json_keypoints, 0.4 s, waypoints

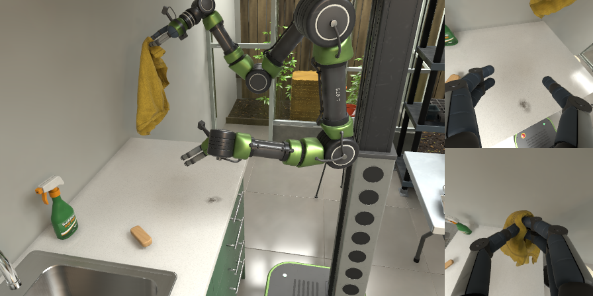R 691 -106 669, 87 12 -48, 19 -98 11, 0, tips 0 -5 141, 12 8 144, -12 7 144. L 463 164 368, 72 -36 -60, -43 -90 4, 80, tips 0 49 146, 12 -48 147, -12 -48 147. Base. Camera 104 1168 994, 22 -84 -50, -97 -23 -5
{"right": {"points": [586.5, -119.5, 726.4, 689.0, -95.9, 667.7, 692.8, -115.4, 669.8], "thumb": [0.0, -5.3, 141.5], "index": [11.5, 7.7, 144.4], "middle": [-11.5, 7.3, 144.3]}, "left": {"points": [377.0, 207.8, 439.4, 441.7, 119.1, 369.7, 484.3, 209.6, 366.0], "thumb": [0.0, 49.0, 145.9], "index": [11.5, -48.2, 146.8], "middle": [-11.5, -48.2, 146.8]}, "base": [0.0, 0.0, 0.000]}

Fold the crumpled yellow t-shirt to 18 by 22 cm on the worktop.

{"right": {"points": [594.8, -108.6, 718.8, 702.7, -98.6, 666.2, 705.8, -117.2, 672.9], "thumb": [0.0, 16.1, 128.4], "index": [11.5, -11.0, 134.4], "middle": [-11.5, -10.7, 134.8]}, "left": {"points": [376.4, 195.5, 432.6, 443.1, 101.1, 375.0, 489.6, 184.4, 371.5], "thumb": [0.0, 46.4, 145.9], "index": [11.5, -45.7, 146.8], "middle": [-11.5, -45.7, 146.8]}}
